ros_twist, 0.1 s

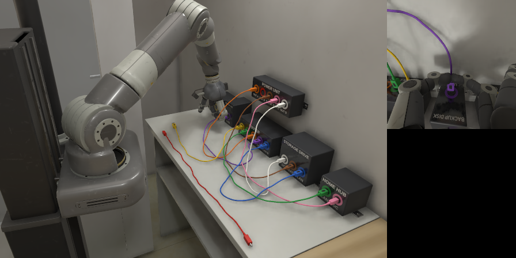R 540 465 43, 15 -8 -99, -14 99 -10, 0, tips 0 -12 158, 30 124 157, 0 7 161, -30 127 155. Camera 123 -699 648, 22 85 -47, 97 -25 0

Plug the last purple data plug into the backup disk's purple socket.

twist: {linear: {x: 0.033, y: 0.008, z: 0.002}, angular: {x: 0.01, y: 0.04, z: 0.09}}
gripper: {position: 0.000}
thumb: {thumb_x: 0.000, thumb_y: 0.000, thumb_z: 0.000}
index: {index_x: 0.000, index_y: 0.000, index_z: 0.000}
middle: {middle_x: 0.000, middle_y: 0.000, middle_z: 0.000}
ring: {ring_x: 0.000, ring_y: 0.000, ring_z: 0.000}
